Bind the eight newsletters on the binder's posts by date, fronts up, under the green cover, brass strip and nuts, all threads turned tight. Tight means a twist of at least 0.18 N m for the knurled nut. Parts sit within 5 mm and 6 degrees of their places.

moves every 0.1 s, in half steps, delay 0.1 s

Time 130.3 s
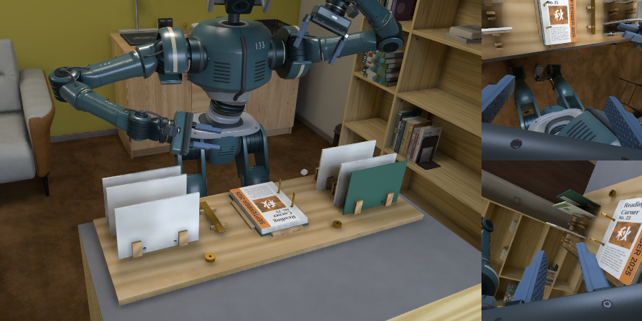C529 R491641526596522516495572430036e380620564 L558591576465591477408462491110e627585624

R453502481471478510500
R451504481471478510500
R452508483473478509500
R452510483474478511500
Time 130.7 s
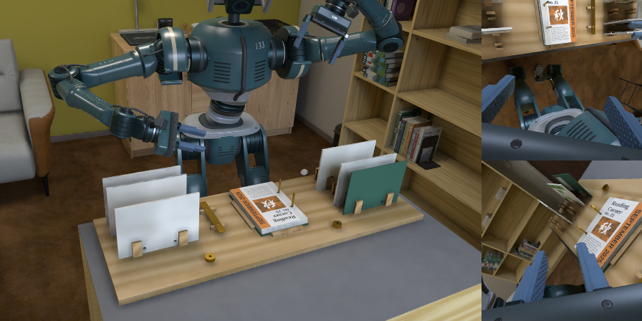C529 R480642522591533526503555417036e380618563 L558591576465591477408462491110e627585624

R452512483472480514500
R452512483472480514500
R452516485472480514500
R452516485472480514500
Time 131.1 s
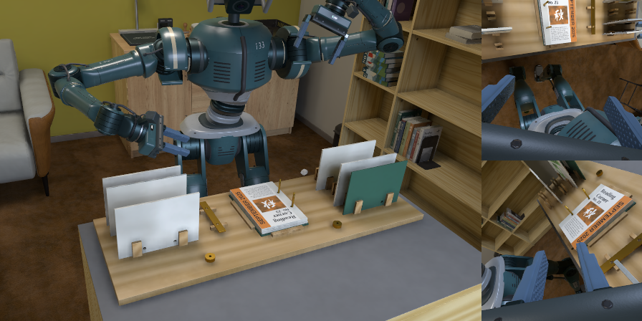C529 R469645518582548531513537408036e380618562 L558591576465591477408462491110e627585624

R452518485474480513500
R452518483475480515500
R454520483473480516500
R454520483473482516500
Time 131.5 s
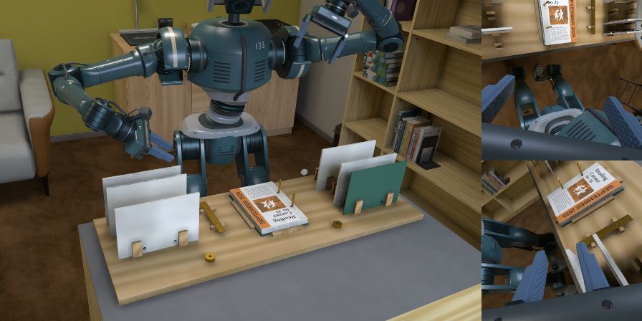C529 R458649515571563532524520405036e381617562 L558591576465591477408462491110e627585624

R453520481473482518500
R449524480475482519500
R446528476475482519500
R437534470477482519500
